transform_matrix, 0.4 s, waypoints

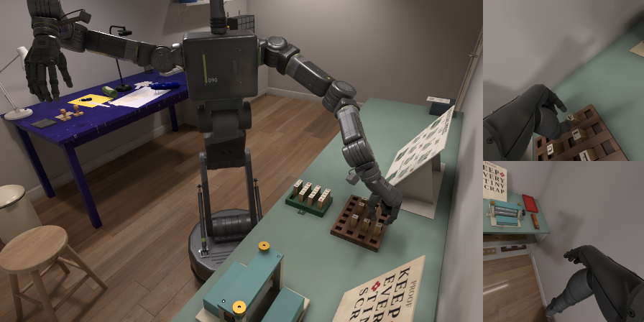R 395 -463 480, 0 0 -100, 100 0 0, 96, tips 15 -12 123, 21 106 124, 4 106 125, -13 107 122, -28 104 102. L 626 416 83, 0 0 -100, -67 -75 0, 9, tips 15 -30 124, 15 -65 126, 6 -43 74, -10 -40 66, -22 -39 60. Base. Camera 1251 -74 722, -85 10 -52, 13 99 -3
right matrix: -0.002 1.000 0.002 0.395 1.000 0.002 0.002 -0.463 0.002 0.002 -1.000 0.480; gripper: 0.096; thumb: 0.015 -0.012 0.123; index: 0.021 0.106 0.124; middle: 0.004 0.106 0.125; ring: -0.013 0.107 0.122; little: -0.028 0.104 0.102
left matrix: 0.745 -0.667 0.000 0.626 -0.667 -0.745 -0.002 0.416 0.001 0.001 -1.000 0.083; gripper: 0.009; thumb: 0.015 -0.030 0.124; index: 0.015 -0.065 0.126; middle: 0.006 -0.043 0.074; ring: -0.010 -0.040 0.066; little: -0.022 -0.039 0.060
base: 0.000 0.000 0.000

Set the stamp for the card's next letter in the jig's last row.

right matrix: -0.002 1.000 0.002 0.395 1.000 0.002 0.002 -0.463 0.002 0.002 -1.000 0.479
left matrix: 0.739 -0.673 -0.001 0.626 -0.673 -0.739 0.008 0.415 -0.007 -0.005 -1.000 0.058; thumb: 0.015 -0.031 0.124; index: 0.015 -0.063 0.126
